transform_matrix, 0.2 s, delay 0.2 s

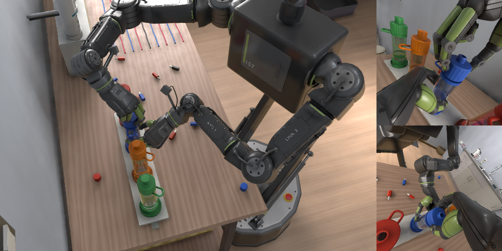R 454 -211 179, 2 -1 -100, -35 94 -1, 42, tips 16 18 124, 24 75 125, 6 76 125, -10 43 56, -22 41 51. L 455 -208 78, 42 -71 -56, -86 -50 0, 41, tips 14 -17 124, 24 -73 125, 6 -74 125, -10 -42 56, -22 -41 51. Base. Camera 810 429 1120, -40 -42 -81, -73 68 0
right matrix: -0.938 -0.346 0.016 0.454 -0.346 0.938 -0.007 -0.211 -0.013 -0.012 -1.000 0.179; gripper: 0.042; thumb: 0.016 0.018 0.124; index: 0.024 0.075 0.125; middle: 0.006 0.076 0.125; ring: -0.010 0.043 0.056; little: -0.022 0.041 0.051
left matrix: 0.282 -0.863 0.418 0.455 -0.488 -0.505 -0.712 -0.208 0.826 -0.003 -0.564 0.078; gripper: 0.041; thumb: 0.014 -0.017 0.124; index: 0.024 -0.073 0.125; middle: 0.006 -0.074 0.125; ring: -0.010 -0.042 0.056; little: -0.022 -0.041 0.051
base: 0.000 0.000 0.000

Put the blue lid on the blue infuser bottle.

right matrix: -0.973 0.232 0.002 0.454 0.232 0.973 -0.016 -0.211 -0.006 -0.015 -1.000 0.176; gripper: 0.026; thumb: 0.018 0.049 0.115; index: 0.022 0.060 0.122; middle: 0.006 0.061 0.121; ring: -0.010 0.044 0.055; little: -0.021 0.041 0.051
left matrix: 0.282 -0.863 0.418 0.455 -0.488 -0.504 -0.713 -0.208 0.826 -0.003 -0.563 0.079; gripper: 0.027; thumb: 0.016 -0.041 0.119; index: 0.022 -0.062 0.123; middle: 0.006 -0.061 0.121; ring: -0.011 -0.042 0.056; little: -0.021 -0.040 0.052
